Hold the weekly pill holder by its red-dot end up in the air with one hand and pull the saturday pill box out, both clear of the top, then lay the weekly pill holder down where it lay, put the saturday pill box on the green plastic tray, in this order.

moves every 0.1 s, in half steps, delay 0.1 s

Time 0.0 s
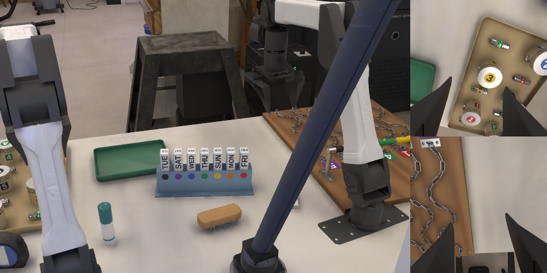C530 R551624510499600501409500459075 L416624449500600500409500459075

hold
R497500492501496503500 L506496501502506501500
R493502480504488506500 L517490501506514501500
R488502467508478512500 L528484501511522500500
R481504457509472515496 L538480503513530501496
R477504451511468516500 L541478505513534501500
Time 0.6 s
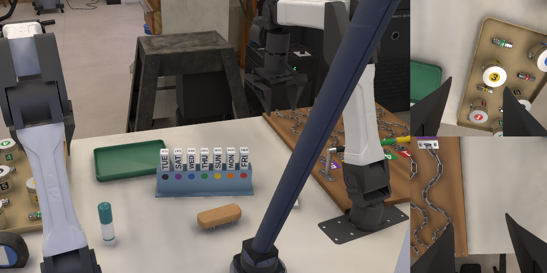C530 R550624506494600503413497451071 L419622449500600505405502468071

R476506449512466518500 L543476506514536502500
R479506447512464518500 L544474504517538501500
R479506447512464518497 L546472505517540501497
R478504445514464519500 L548474505517540501500
R478504445514464519500 L549474503516538503500
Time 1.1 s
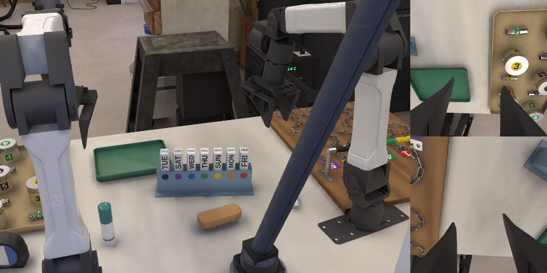C530 R545625494479597508431491428068 L430616450502599517400503498068

R478504445511462520500 L549476502516540503500
R477504447512462518497 L549476503514540502497
R477504447512464518500 L549478503515540500500
R478504445514464519500 L547478503517538501500
R477504442511464520500 L548478501517538501500
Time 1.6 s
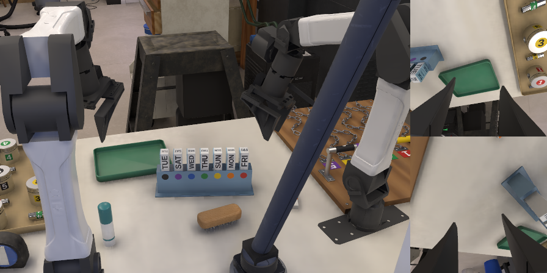C530 R539626481462592509456490411065 L441611451508596527404500529065

R477504442511464520497 L548478501516538503496
R477504442512464518500 L549480502516540503500
R478504445514464519500 L549482503517540501500
R478508449512466518500 L549482503517540501500
R476518459510468517500 L549484503517538501497
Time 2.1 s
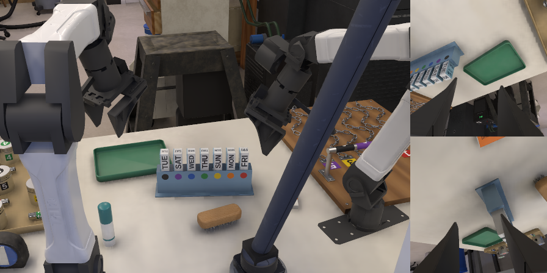C530 R534627468447585504484494401062 L452606451517592536418493557061

R472528473509472515500 L549486503516538503500
R471538487508476512497 L549488503514538502500
R476532494505484509497 L549488503514540502500
R486518498 L547490503517540501497
L548490501517540501500
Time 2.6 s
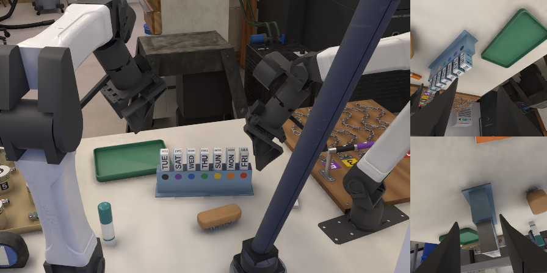C530 R529634463439579498503499400059 L463603452528587540439484578055

R498502499502498501500 L548492501517540501500
L548492501517540501500
L548494501517538501497
L549492502517538501500
L549492502516538503500
